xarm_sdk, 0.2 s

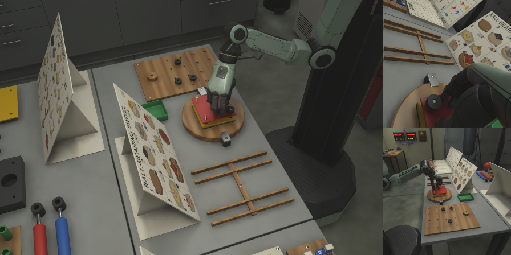R 475 -198 74, 0 1 -100, 97 26 0, 32, tips 20 31 149, 31 83 150, 8 80 149, -13 49 80. Base. Camera 1275 382 1071, -49 -45 -75, -67 75 -2
arm.set_servo_cartesian([475.2, -197.9, 74.2, 179.9, -0.8, 105.1])
arm.set_gripper_position(235)
arm.move_thumb(19.5, 30.6, 148.9)
arm.move_index(30.9, 83.0, 150.2)
arm.move_middle(7.8, 79.9, 149.2)
arm.move_ring(-13.3, 48.9, 79.6)
base.move(0.0, 0.0, 0.0)

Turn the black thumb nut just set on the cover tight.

arm.set_servo_cartesian([483.9, -166.2, 75.2, 180.0, -0.3, 105.0])
arm.set_gripper_position(224)
arm.move_thumb(19.7, 30.9, 148.8)
arm.move_index(30.0, 80.4, 149.8)
arm.move_middle(8.4, 80.7, 149.6)
arm.move_ring(-13.3, 48.4, 79.1)
base.move(-0.2, 0.0, -0.1)
